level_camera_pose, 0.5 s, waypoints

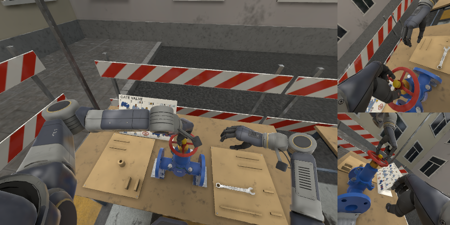R 271 517 322, -38 89 24, -75 -45 47, 40, tips 15 19 125, 21 74 125, 4 74 125, -12 75 122, -27 77 109. L 64 472 311, -1 100 -2, -64 -2 -76, 20, tips 15 -22 125, 15 -71 126, 7 -44 73, -10 -40 66, -21 -39 59. Base. Camera 1540, 0 70 71, 100 0 0
R568629331462589524425455547040t500500500i500500500m500500500r500500500l500500500 L516618328499600498436498424020t500500500i500500500m500500500r500500500l500500500 B500500500

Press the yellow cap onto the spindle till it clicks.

R568629331462589524424455547040t500500501 L516612327499600498436498424020t500501500i500501500m500500501
